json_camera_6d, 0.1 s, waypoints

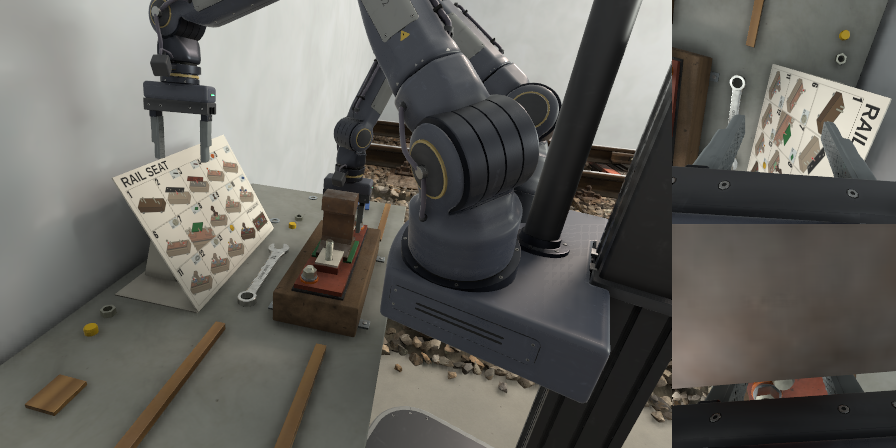R 21 2 966, -8 91 42, -97 -16 18, 58. L -281 -129 715, -8 95 29, -100 -9 1, 72. Base. Camera 514, 8 -91 -42
{"right": {"position": [0.021, 0.002, 0.966], "rotation": [-0.228, 0.391, -0.892, -0.971, -0.164, 0.177], "gripper": 0.058}, "left": {"position": [-0.281, -0.129, 0.715], "rotation": [-0.038, 0.289, -0.957, -0.996, -0.091, 0.012], "gripper": 0.072}, "base": [0.000, 0.000, 0.000]}

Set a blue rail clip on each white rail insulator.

{"right": {"position": [0.022, -0.010, 0.962], "rotation": [-0.219, 0.388, -0.895, -0.973, -0.161, 0.168], "gripper": 0.058}, "left": {"position": [-0.281, -0.129, 0.714], "rotation": [-0.038, 0.289, -0.957, -0.996, -0.090, 0.012], "gripper": 0.072}, "base": [0.000, 0.000, 0.000]}
